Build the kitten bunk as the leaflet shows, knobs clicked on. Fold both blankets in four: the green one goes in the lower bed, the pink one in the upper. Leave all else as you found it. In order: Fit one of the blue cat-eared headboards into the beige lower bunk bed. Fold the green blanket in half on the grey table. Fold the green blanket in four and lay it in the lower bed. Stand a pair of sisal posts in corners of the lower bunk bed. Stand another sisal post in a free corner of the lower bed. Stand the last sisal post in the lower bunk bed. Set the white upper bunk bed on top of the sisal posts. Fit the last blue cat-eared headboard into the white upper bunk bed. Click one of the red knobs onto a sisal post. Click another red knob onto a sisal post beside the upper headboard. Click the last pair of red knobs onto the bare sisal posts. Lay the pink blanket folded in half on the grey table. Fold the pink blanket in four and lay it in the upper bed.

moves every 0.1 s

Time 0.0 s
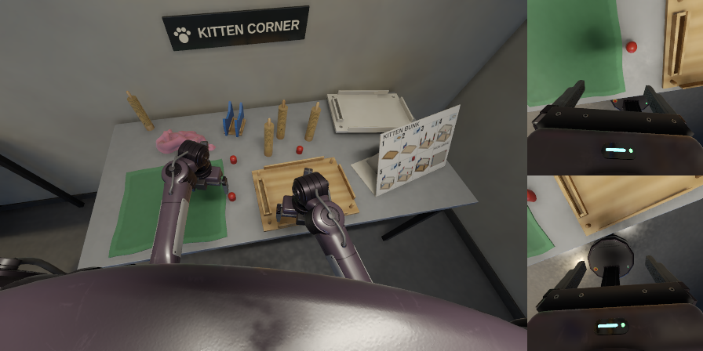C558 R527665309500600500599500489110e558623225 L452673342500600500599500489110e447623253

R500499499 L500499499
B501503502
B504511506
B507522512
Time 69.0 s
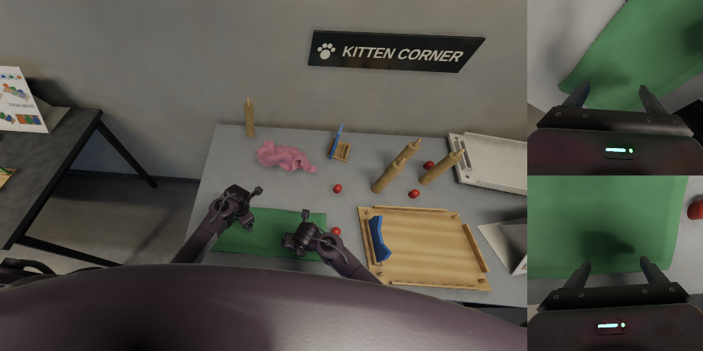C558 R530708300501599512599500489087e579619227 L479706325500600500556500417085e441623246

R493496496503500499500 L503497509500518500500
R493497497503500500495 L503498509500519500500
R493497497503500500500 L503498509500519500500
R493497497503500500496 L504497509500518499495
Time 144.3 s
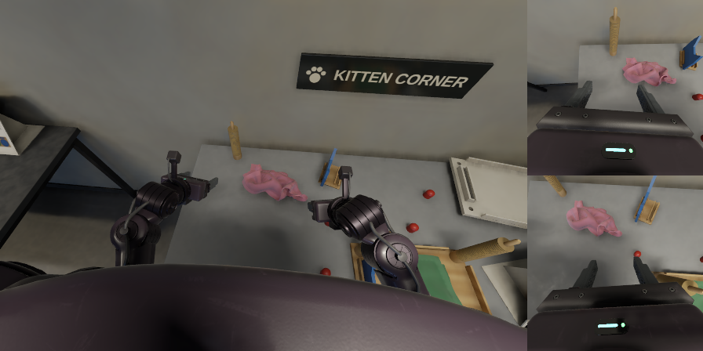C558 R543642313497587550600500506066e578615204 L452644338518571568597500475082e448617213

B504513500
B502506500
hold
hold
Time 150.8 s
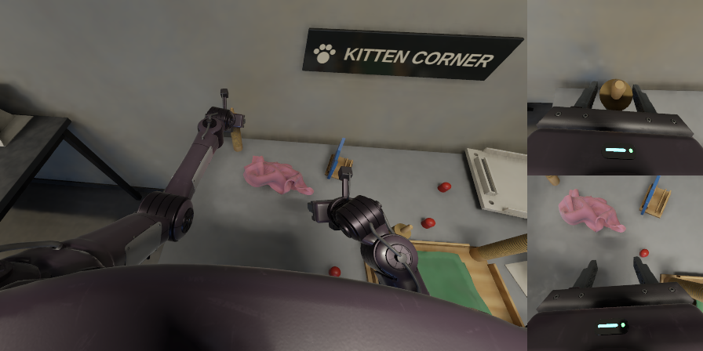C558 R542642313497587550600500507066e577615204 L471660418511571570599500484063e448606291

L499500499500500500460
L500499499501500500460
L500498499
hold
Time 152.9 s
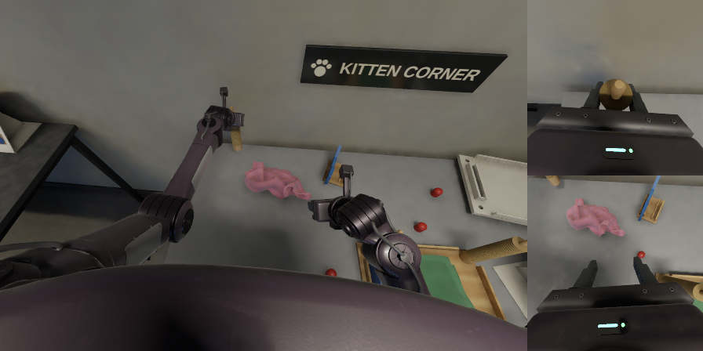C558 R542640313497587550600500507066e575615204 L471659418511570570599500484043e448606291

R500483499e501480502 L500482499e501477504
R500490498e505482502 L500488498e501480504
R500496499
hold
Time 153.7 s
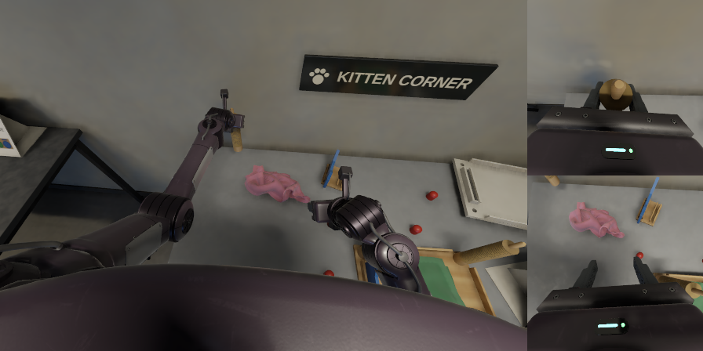C558 R542642313497587550600500506066e577615204 L471661418511570570599500484043e449606291

L498497494
L497498489
L495498483500501500500
L492498478
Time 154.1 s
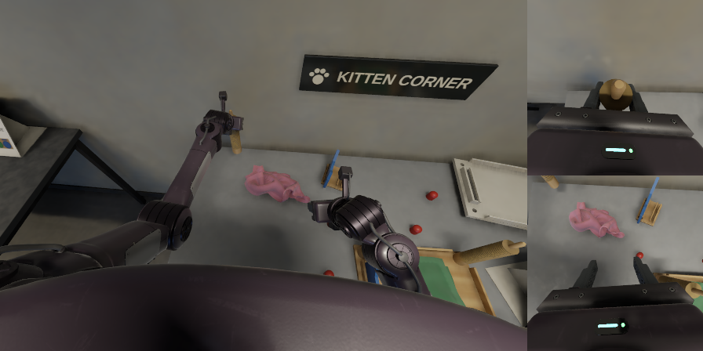C558 R542642313497587550600500507066e576615204 L470660414512571570599500483043e447610286

L490497473500502500500
L489497469
L489498466500502500500
L489498464500502500500
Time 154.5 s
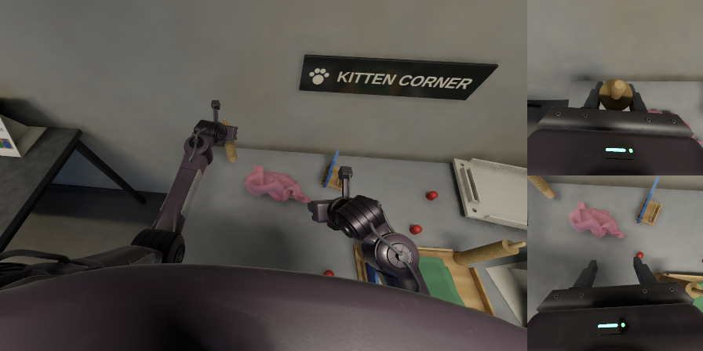C558 R542642313497587550600500507066e576615204 L465660401513571569598500481043e443617273

L488498463501502500500
L487498463501502500500
L488498463500502500500
L488497464500502500500
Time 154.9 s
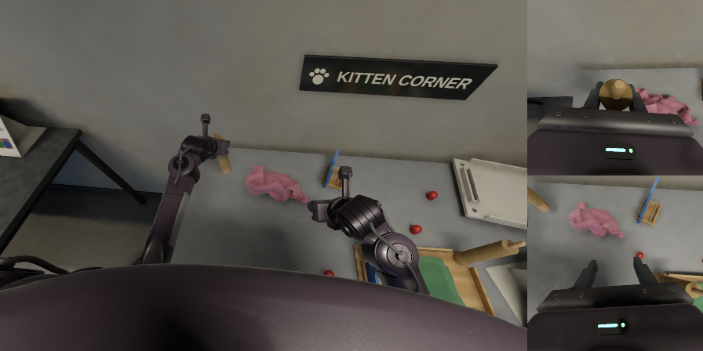C558 R542642313497587550600500507066e576615204 L460659385516570569598500478043e439622257

L488498464500502500500
L488498463500503500500
L488498463
L488498464500502500500
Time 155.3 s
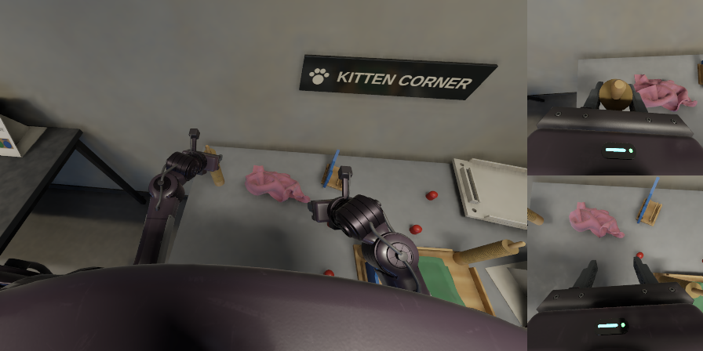C558 R542642313497587550600500507066e576615205 L454658369518570569597500475043e437623241

L489498464500502500500
L489498464500502500500
L488498463500502500500
L488498463500502500500
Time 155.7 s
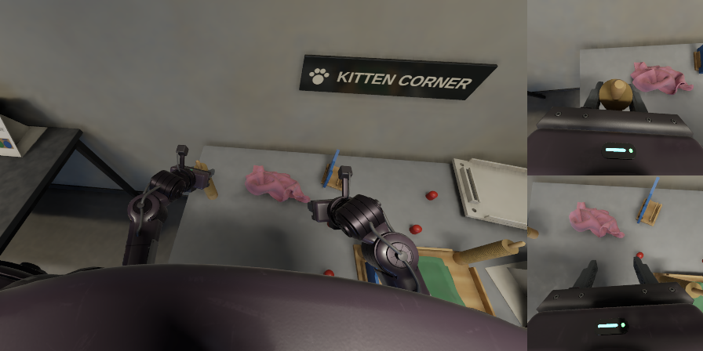C558 R542642314497587550600500507066e576615205 L449658353520570568596500472043e436621227

L488498463500503500500
L488498464e500490471
L488498464500502500500e501488471
L489498464500502500500
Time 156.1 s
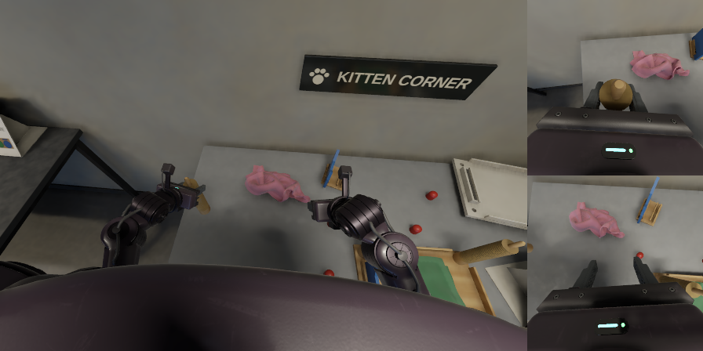C558 R542642314497587550600500507066e576615205 L443657337522570567595500468043e436616213

L490498465500502500500
L490498467500502499500
L490498471500502499500
L492498475500502500500
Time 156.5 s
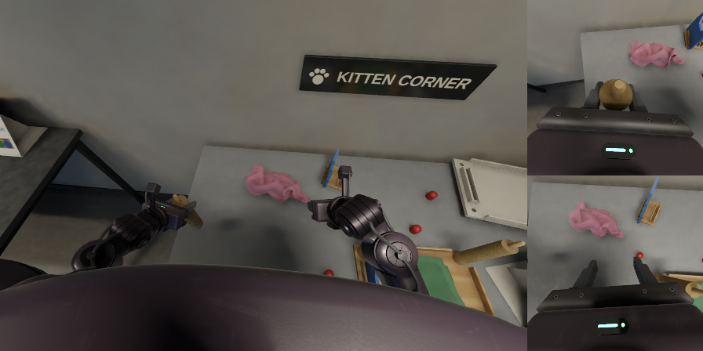C558 R542642314497587550600500507066e576615205 L438657323525570567594499465043e434609201

L493498479
L495499483
L497499489501501500500
L498499494
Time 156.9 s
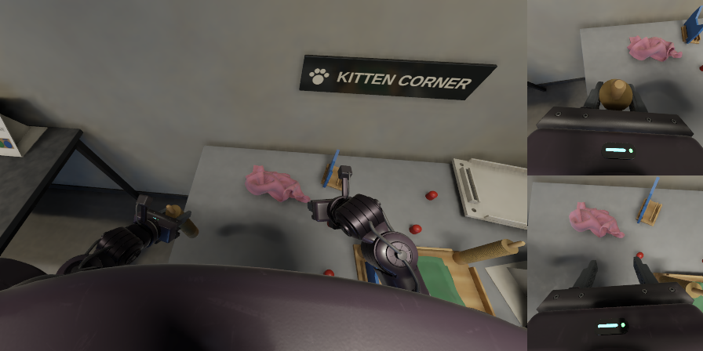C558 R542642314497587550600500506066e576615206 L436657316526570567593500464043e434605196

L499499497
hold
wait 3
L501499499
hold
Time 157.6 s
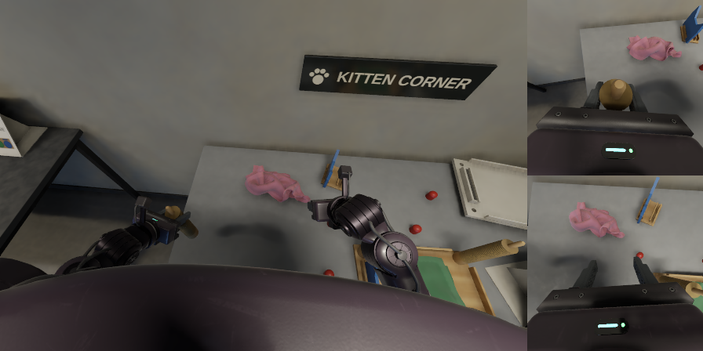C558 R542642314497587550600500506066e576615205 L436657315526570567593500464043e434604195

L501499499
hold
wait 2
B499497500
B497491500
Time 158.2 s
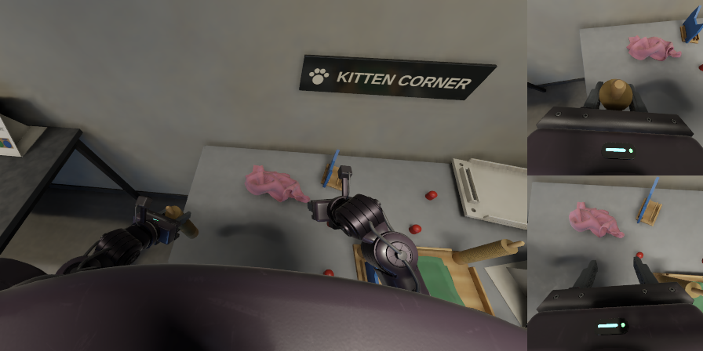C558 R543642314497587550600500506066e576615205 L436657315526570567593500464043e435604195

B495484500
B493477500
B490471500
B488465500
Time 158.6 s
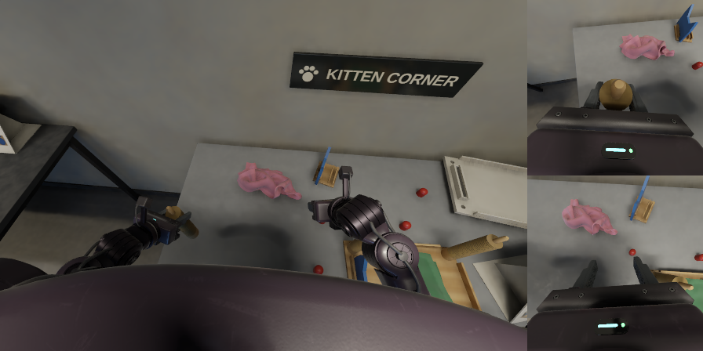C558 R543642314497587550600500506066e575615205 L437657315526570567593500464043e434604195

B487459500
B486454500
B484450500
B483446500
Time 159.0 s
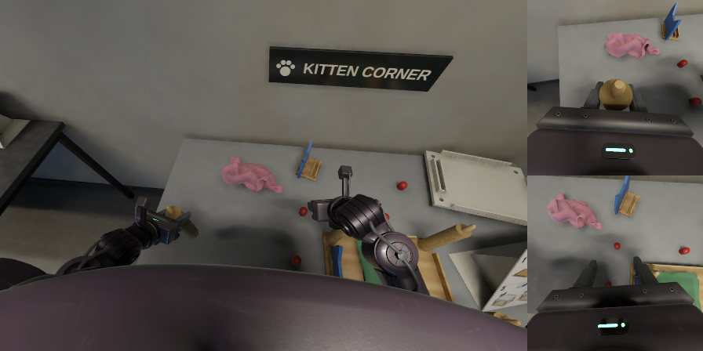C558 R543642314497587550600500506066e574615206 L436657315526570567593500464043e432604196

B482442500
B481439501
B480438501
B479436500
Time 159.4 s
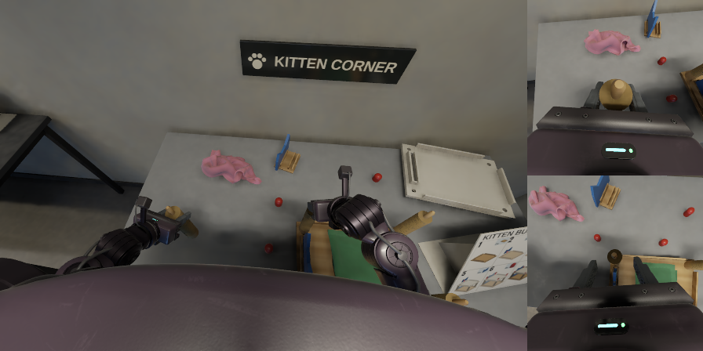C558 R542642314497587550600500506066e573615207 L436657315526570567593500464043e431604197

B479435500
B479435500
B479436500
B480438500
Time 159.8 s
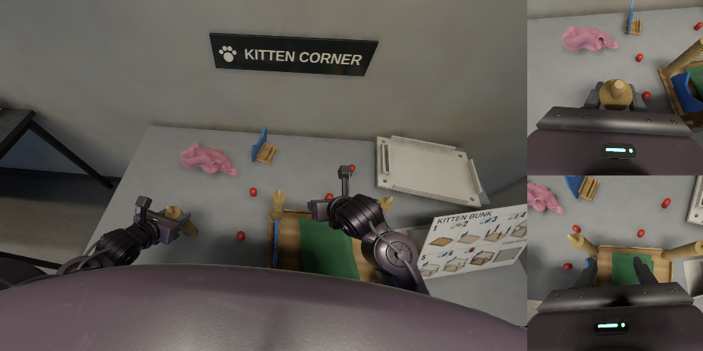C558 R542642314497587550600500506066e572615207 L436657316526570567593500464043e431604197

B481440500
B482443500
B483446500
B484450500
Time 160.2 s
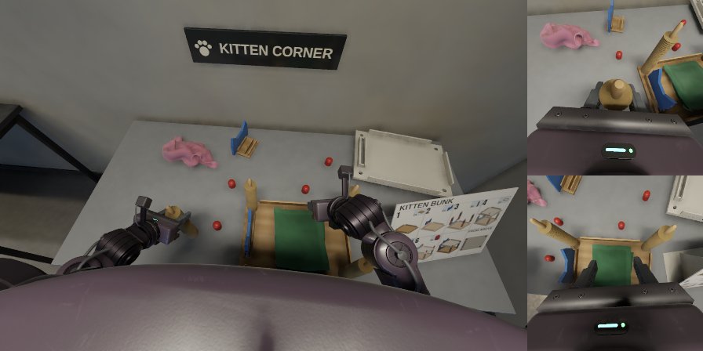C558 R542642314497587550600500507066e573615207 L436656316526570567593500464043e431604197

B485455500
B487460500
B489466500
B491472500
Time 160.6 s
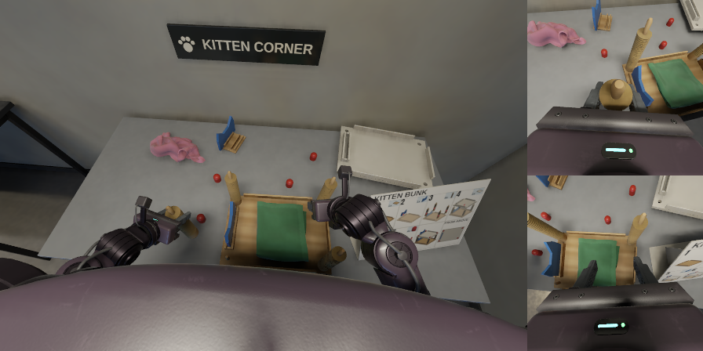C558 R542642314497587550600500507066e573615207 L436656316526570567593500464043e432604196

B493478500
B495484500
B497491500
hold
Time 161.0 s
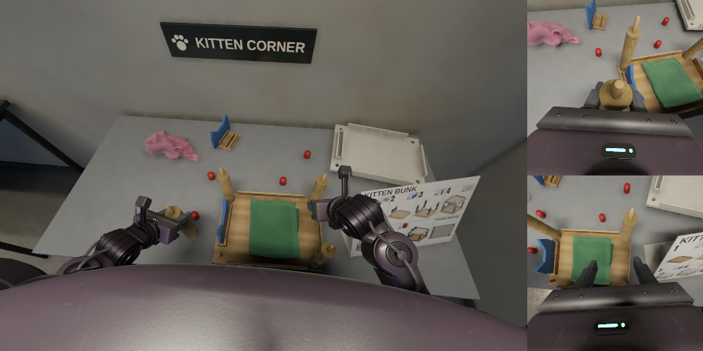C558 R542642314497587550600500507066e575615206 L436656316526570567593500464043e433604196

hold
L499500497
L503500494
L507501490
